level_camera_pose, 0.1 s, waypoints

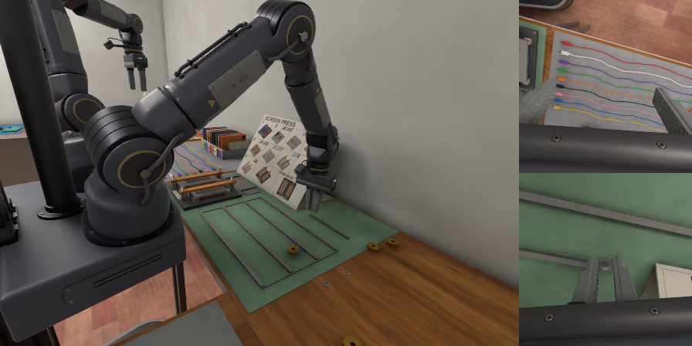R 180 359 678, 0 100 1, -77 0 63, 15. L -495 43 1058, 0 100 0, -70 0 72, 110. Base. Camera 408, 1 35 94, 100 -4 0
R545590419500600501423500563015 L376511515500600500430500572110 B500500500

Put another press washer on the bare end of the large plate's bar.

R524587423500600501422499562013
